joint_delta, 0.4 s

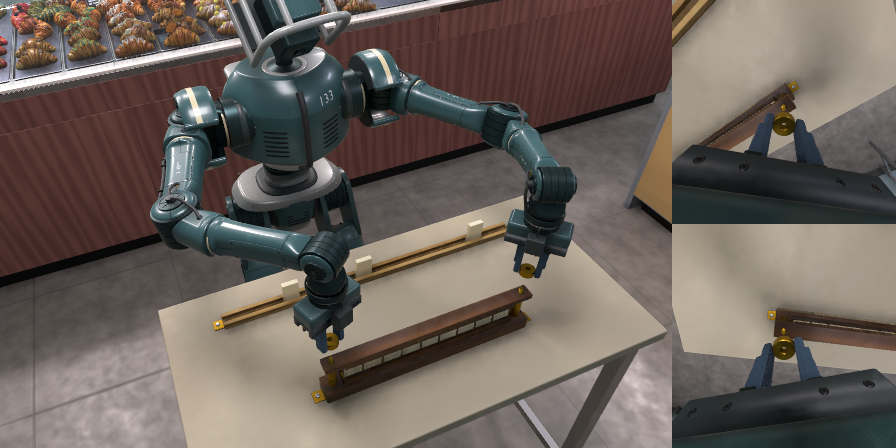R joints 92 18 -81 61 -93 99 -158, 581 -120 1025, 0 0 -100, -35 93 0, 29. L joints 86 38 -70 65 -100 104 158, 579 299 1025, 0 0 -100, 73 68 0, 29. Torso joints 398. Base. Camera 1137 -306 1834, -69 26 -67, 37 93 -3

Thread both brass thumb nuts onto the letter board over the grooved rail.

R481503490509488481494488 L477505496509494477509487 B500500500
